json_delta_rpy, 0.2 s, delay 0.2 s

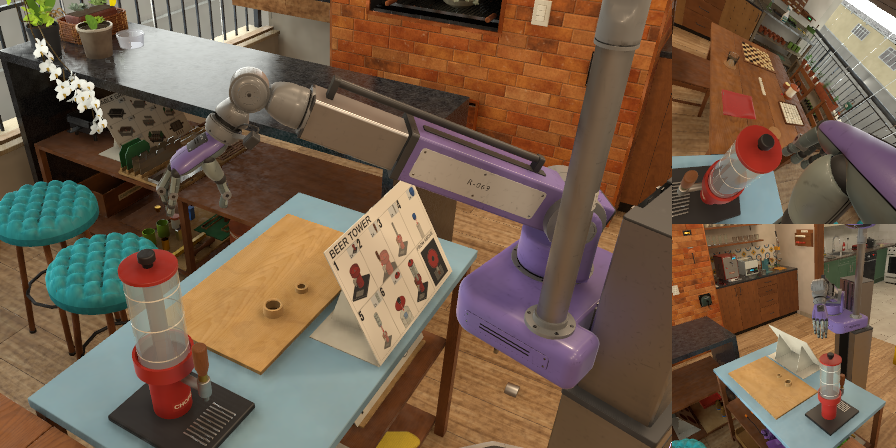R 478 549 475, 0 0 -100, 46 89 0, 80, tips 15 0 122, 21 95 122, 4 95 123, -12 95 120, -28 94 102. Base. Camera -422 1083 1096, 60 -59 -54, -70 -72 1

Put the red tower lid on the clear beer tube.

{}
